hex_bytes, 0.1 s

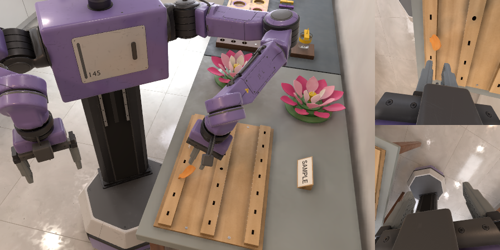R -291 610 477, 0 100 1, -93 0 -38, 94. L 35 700 576, -25 96 11, 89 27 -37, 20. Base. Camera 840, 1 70 71, 100 -1 0

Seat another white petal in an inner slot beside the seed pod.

8037FB8028008008000008068017FE800800800C826D07FB871
